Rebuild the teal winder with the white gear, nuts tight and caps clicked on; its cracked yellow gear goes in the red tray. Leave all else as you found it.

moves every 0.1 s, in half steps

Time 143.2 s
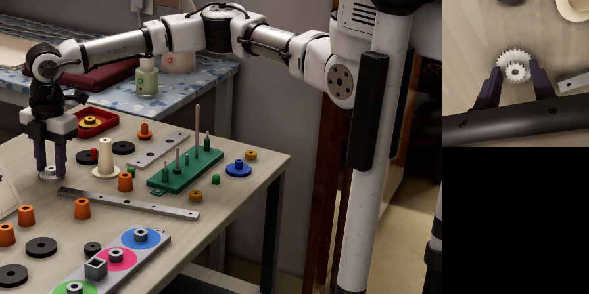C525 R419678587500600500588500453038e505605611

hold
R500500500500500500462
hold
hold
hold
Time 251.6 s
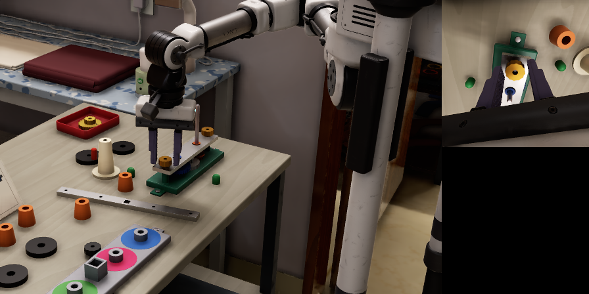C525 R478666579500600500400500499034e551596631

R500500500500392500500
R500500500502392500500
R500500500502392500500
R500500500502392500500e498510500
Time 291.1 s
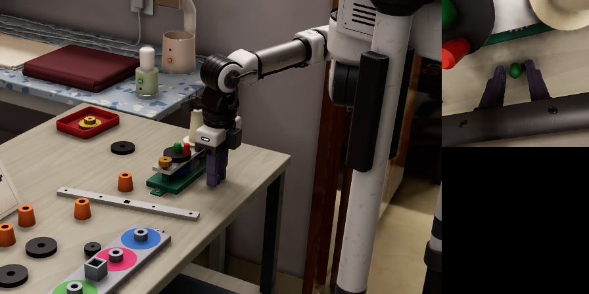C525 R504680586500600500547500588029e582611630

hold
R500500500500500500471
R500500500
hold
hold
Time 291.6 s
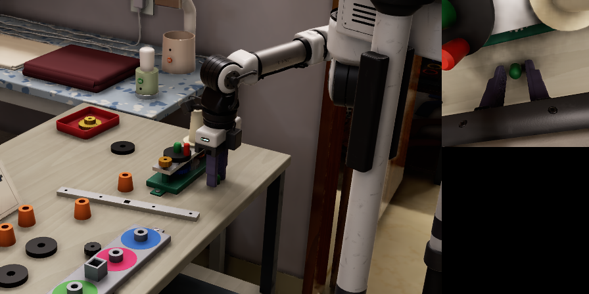C525 R504680586500600500547500588020e582611630

hold
hold
hold
hold
R500486500
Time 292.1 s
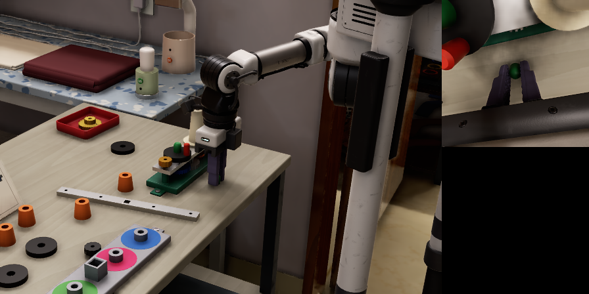C525 R504680586500600500547500588015e582611630

R500470500
R502446502
R502426502
R500410500
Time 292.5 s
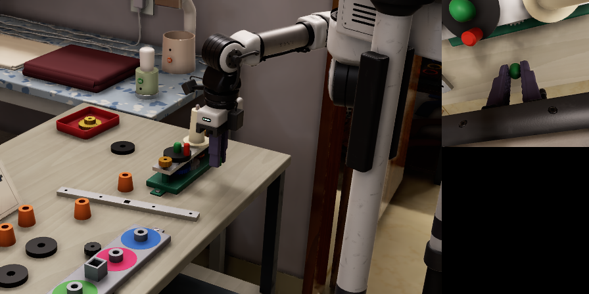C525 R504669586500600500547500588015e583605630

R500402502
R495400510500502500500e502456498
R488402525500506500500e498460496
R476418546500510498500
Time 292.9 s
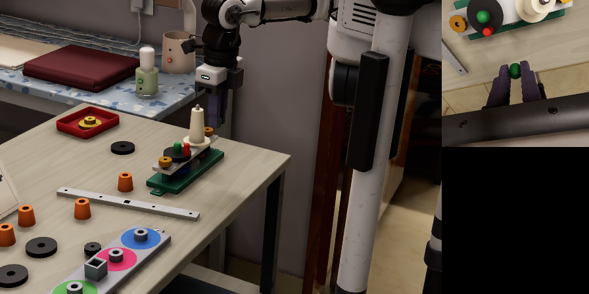C525 R502646589499600500549500587015e583596630

R465436563500514498500
R460460573500518500500
R460482571500518500500
R470500557500514500500
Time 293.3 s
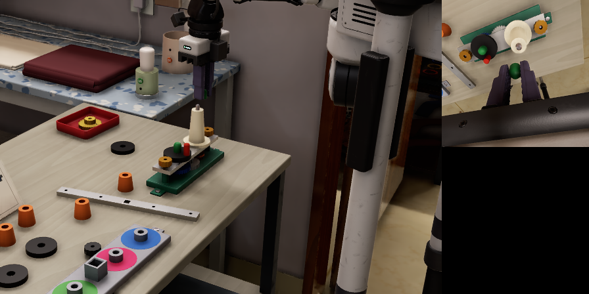C525 R494639603500600499559500581015e581591630

R481510536502508500500
R489520517502504502500
R496524504
R500516500
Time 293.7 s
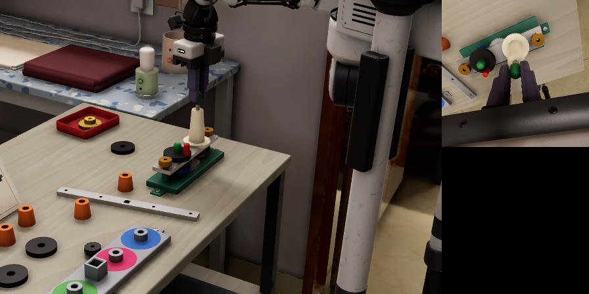C525 R493643607500600500561500579015e580592630

hold
hold
R500508500
R500514500
R500518500
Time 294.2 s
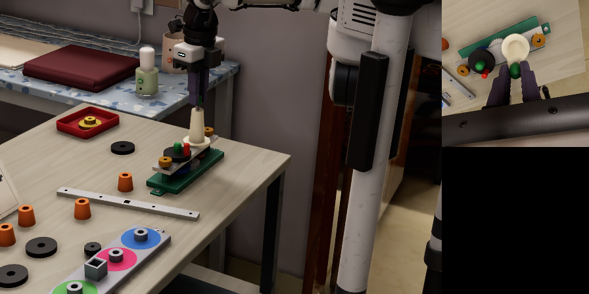C525 R493644607500600500561500579015e580593630

R500518500
R500522500
R500522500
R500524500
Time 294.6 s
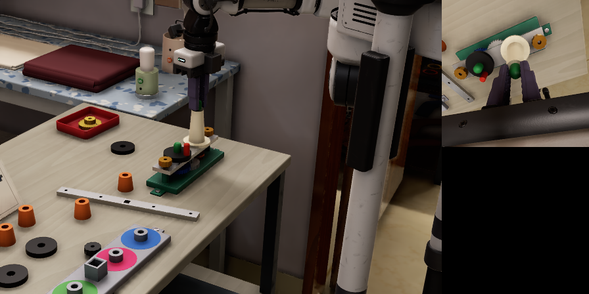C525 R493647607500600500561500579015e580595630

R500530498
R500530498498500498500
hold
hold
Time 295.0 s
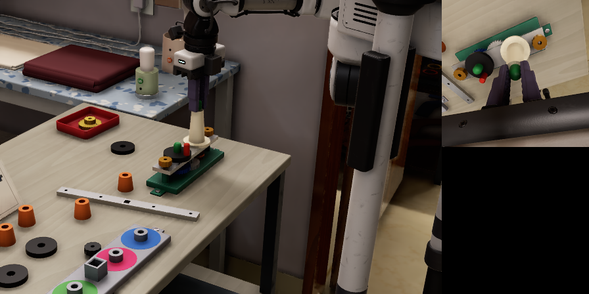C525 R493648607499600501561500579015e580595630

hold
R500518498
R500510498
R500504498
R500498498
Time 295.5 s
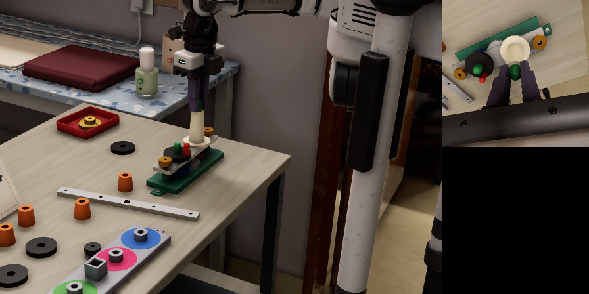C525 R493648607500600500561500579015e580595630

R500496498
hold
hold
R500496498500500500513
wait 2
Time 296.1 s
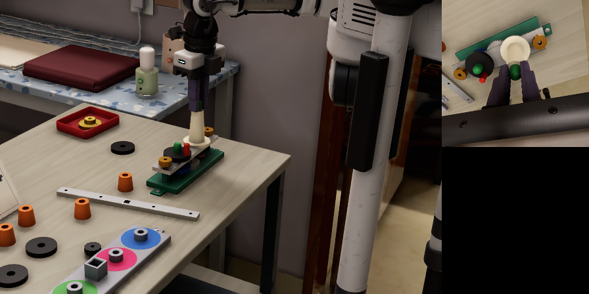C525 R493648607500600500561500579015e581595630

hold
hold
hold
hold
hold
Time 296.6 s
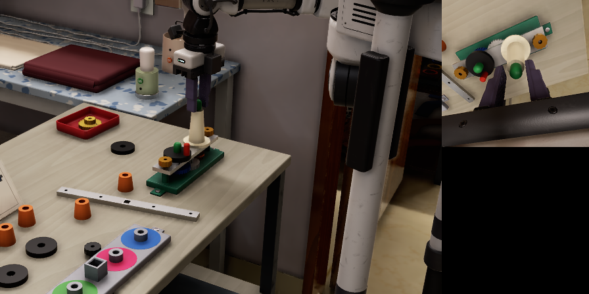C525 R493647607500600500561500579028e580594630

R500486502
R500466502
R502438498e500478498
R507420493
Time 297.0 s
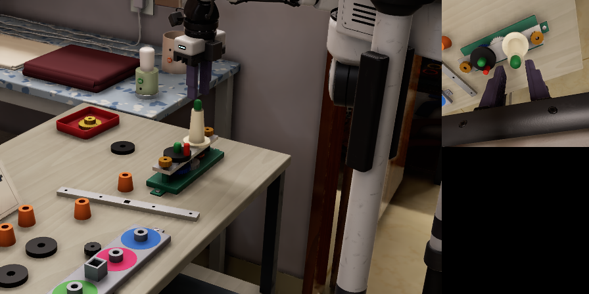C525 R493638606500600500561500579028e580592630

R524424478
R543442462
R562468447
R567488440
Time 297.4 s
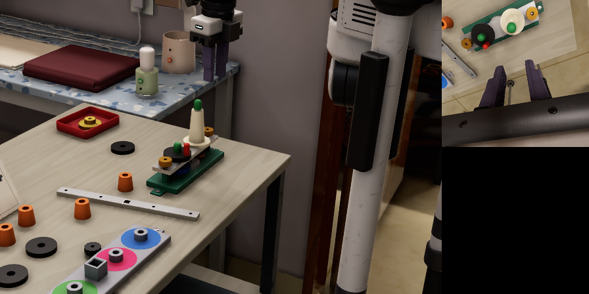C525 R503627598499600500561500579028e586585628

R556498449
R537500467
R517502485
R506502494
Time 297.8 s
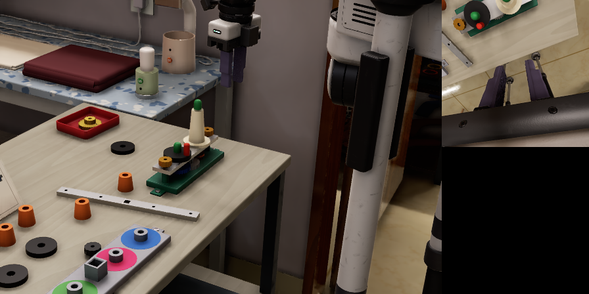C525 R509627592499600500561500579028e592585626

hold
hold
hold
hold
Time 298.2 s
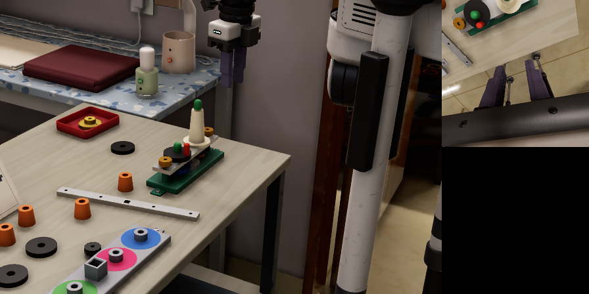C525 R509627592500600500561500579028e592585626

hold
hold
hold
hold
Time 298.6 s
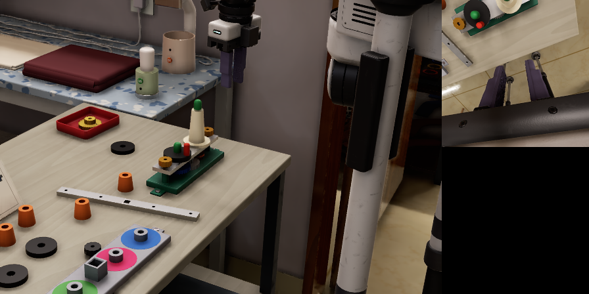C525 R509627592500600500561500579028e592585626

done
